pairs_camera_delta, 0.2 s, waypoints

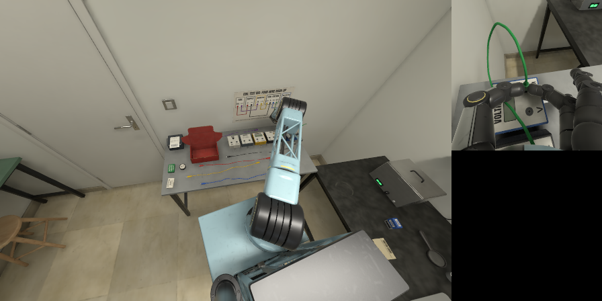R 601 -155 1311, 75 42 51, -4 80 -59, 3, tips 0 -16 159, 30 93 177, 0 11 162, -30 93 177. Camera 1027, 0 -60 -80

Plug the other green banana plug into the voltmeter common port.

position x=-1 y=+2 z=+4 rotation rx=+0.1 ry=+0.2 rz=-0.2 grip=-3 thumb thumb_x=+0 thumb_y=+17 thumb_z=-11 index index_x=+0 index_y=+0 index_z=+0 middle middle_x=+0 middle_y=-25 middle_z=-18 ring ring_x=+0 ring_y=+1 ring_z=+0
